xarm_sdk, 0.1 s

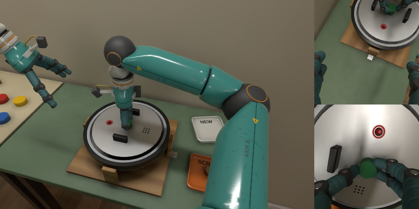R 490 -72 925, 0 1 -100, 99 12 0, 22, tips 0 -19 145, 12 18 146, -12 21 146. L 542 131 1012, 7 -52 -85, -99 -13 0, 126, tips 0 76 146, 12 -74 147, -12 -74 147. Camera 85 -161 1375, 73 -1 -68, 2 -100 3
right.set_servo_cartesian([489.6, -72.3, 925.0, 179.7, -0.8, 97.1])
right.set_gripper_position(148)
right.move_thumb(0.0, -19.5, 144.7)
right.move_index(11.5, 18.5, 145.8)
right.move_middle(-11.5, 20.6, 145.7)
left.set_servo_cartesian([542.1, 130.6, 1011.8, 179.8, -31.4, -82.4])
left.set_gripper_position(850)
left.move_thumb(0.0, 75.5, 145.9)
left.move_index(11.5, -74.0, 147.1)
left.move_middle(-11.5, -74.5, 146.6)

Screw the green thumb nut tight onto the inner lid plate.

right.set_servo_cartesian([489.0, -73.1, 924.4, 180.2, -0.4, 67.6])
right.set_gripper_position(47)
right.move_thumb(0.0, -1.6, 137.7)
right.move_index(11.5, 5.1, 141.0)
right.move_middle(-11.5, 4.1, 139.7)
left.set_servo_cartesian([542.1, 130.2, 1012.2, 179.8, -31.4, -82.4])
left.move_thumb(0.0, 75.7, 145.5)
left.move_index(11.5, -73.4, 147.1)
left.move_middle(-11.5, -74.4, 146.7)
